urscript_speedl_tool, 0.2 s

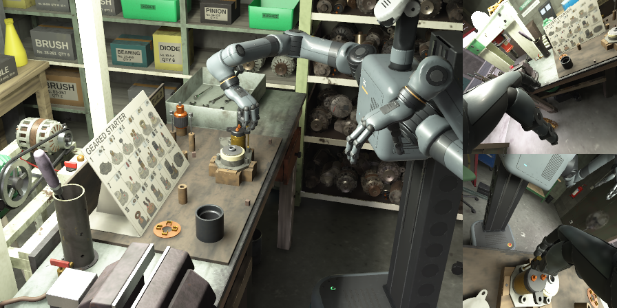R 50 883 1746, 3 100 -3, 70 -4 -71, 8, tips 16 34 125, 25 60 126, 6 59 126, -13 40 66. L 330 672 1192, 0 100 -1, 100 0 8, 96, tips 17 13 122, 29 -106 123, 6 -107 125, -18 -107 121. Base. Camera 1848, 0 49 87, 100 1 0

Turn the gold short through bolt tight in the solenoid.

speedl(in_tool([0.002, 0.006, -0.001, 0.00, -0.04, 1.05]), a=5) # right
rq_move(255) # right
set_thumb([0.005, 0.051, -0.013]) # right
set_index([-0.001, -0.020, -0.003]) # right
set_middle([0.000, -0.021, -0.008]) # right
set_ring([0.001, -0.001, -0.011]) # right
speedl(in_tool([0.000, 0.000, 0.000, 0.00, 0.00, 0.00]), a=5) # left
rq_move(0) # left
set_thumb([0.000, 0.000, 0.000]) # left
set_index([0.000, 0.000, 0.000]) # left
set_middle([0.000, 0.000, 0.000]) # left
set_ring([0.000, 0.000, 0.000]) # left
set_base([0.000, 0.000, 0.00])
